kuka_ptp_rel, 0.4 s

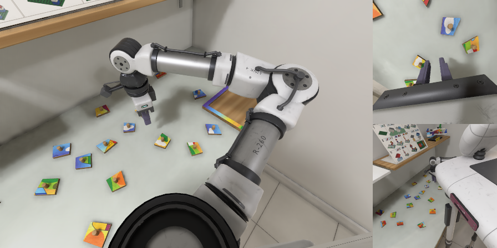R joints 54 102 -80 121 106 -92 -37, 636 57 85, 0 0 -100, 96 27 0, 23. Torso joints 482. Base. Camera 245 -14 508, 62 -11 -77, -18 -98 0

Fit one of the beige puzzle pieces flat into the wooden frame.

PTP_REL {A1 -11.41, A2 -0.50, A3 -3.37, A4 -6.96, A5 -2.11, A6 1.13, A7 -7.61}
SET_torso({t1 -1.1})
